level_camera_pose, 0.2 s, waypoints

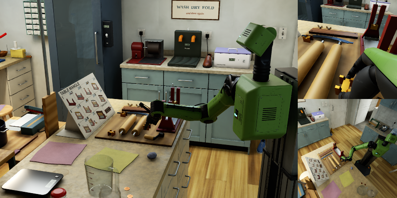R -13 823 1841, -41 89 20, 39 -3 92, 13, tips 15 27 124, 15 66 125, 7 45 63, -10 43 56. Base. Camera 889, 0 34 94, 100 1 0
R497706710459589520539497592013t500500500i500500500m500500500r500500500 B500500500

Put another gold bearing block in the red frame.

R495705707457589516530497595000t502525492i504475491
